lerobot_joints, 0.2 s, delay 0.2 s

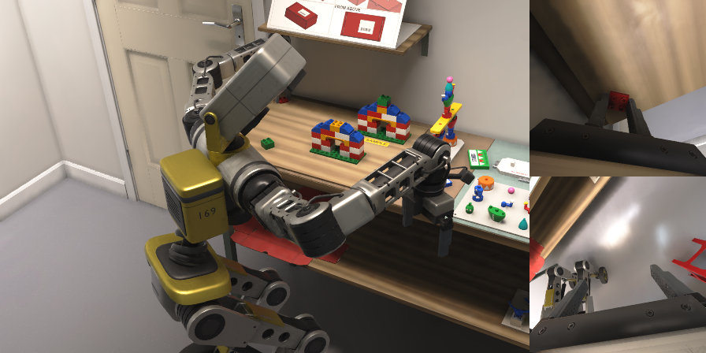R joints 25 118 -10 108 120 -98 11, 292 -447 159, 0 0 -100, 0 -100 0, 110. L joints 98 68 -94 61 -89 95 -107, 463 543 21, 0 0 -100, -98 18 0, 31. Torso joints 214. Base. Camera -455 -1324 1074, 34 76 -55, 89 -45 -8
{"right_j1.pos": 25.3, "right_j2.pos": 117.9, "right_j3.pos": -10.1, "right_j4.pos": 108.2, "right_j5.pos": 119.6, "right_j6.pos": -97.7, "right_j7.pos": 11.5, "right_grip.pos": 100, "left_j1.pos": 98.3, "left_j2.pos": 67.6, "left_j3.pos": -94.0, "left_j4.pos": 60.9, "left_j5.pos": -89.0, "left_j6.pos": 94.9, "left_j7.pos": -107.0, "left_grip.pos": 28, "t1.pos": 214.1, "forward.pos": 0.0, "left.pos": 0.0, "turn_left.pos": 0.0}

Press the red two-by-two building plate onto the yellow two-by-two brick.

{"right_j1.pos": 25.3, "right_j2.pos": 117.9, "right_j3.pos": -10.1, "right_j4.pos": 108.2, "right_j5.pos": 119.6, "right_j6.pos": -97.7, "right_j7.pos": 11.5, "right_grip.pos": 100, "left_j1.pos": 100.7, "left_j2.pos": 73.2, "left_j3.pos": -92.3, "left_j4.pos": 77.2, "left_j5.pos": -88.7, "left_j6.pos": 98.4, "left_j7.pos": -90.7, "left_grip.pos": 19, "t1.pos": 214.1, "forward.pos": 0.0, "left.pos": 0.0, "turn_left.pos": 0.0}
